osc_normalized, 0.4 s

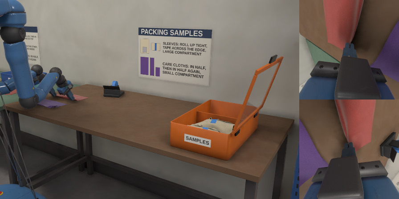R 545 -76 21, 53 0 -85, 85 0 53, 2. L 545 108 22, 53 0 -85, -85 0 -53, 2. Base. Camera -803 -1603 560, 80 53 -27, 55 -83 0

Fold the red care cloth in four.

[-0.007, 0.000, -0.005, 0.000, 0.000, 0.000, 1.00, -0.005, 0.001, -0.005, 0.000, 0.000, 0.000, 1.00, 0.000, 0.000, 0.000]
